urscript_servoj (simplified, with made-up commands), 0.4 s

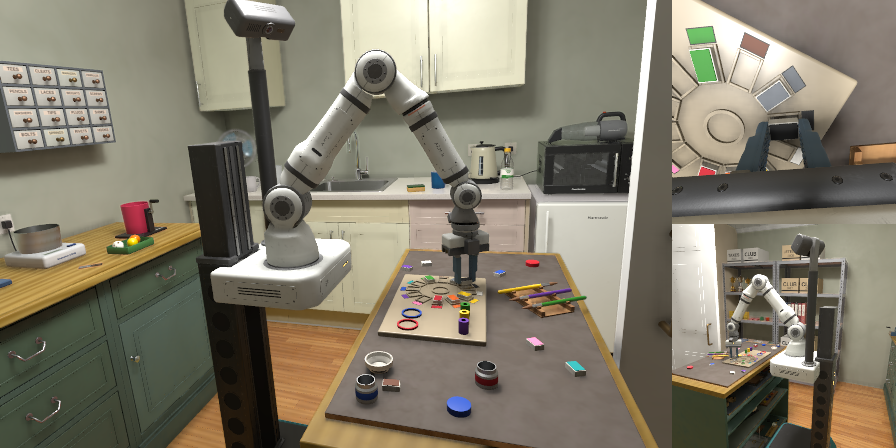R joints -11 33 118 1 29 -111, 512 93 53, 0 0 -100, 85 52 0, 30. Torso joints 560. Base. Camera 586 -1019 486, -35 91 -24, 94 34 -7
servoj([-0.1997, 0.5832, 2.0604, 0.0098, 0.4986, -1.9316])
rq_move(185)
set_torso([0.560])
set_base([0.000, 0.000, 0.0000])

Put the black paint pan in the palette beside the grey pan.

servoj([-0.2004, 0.5959, 2.0569, 0.0091, 0.4895, -1.9298])
rq_move(192)
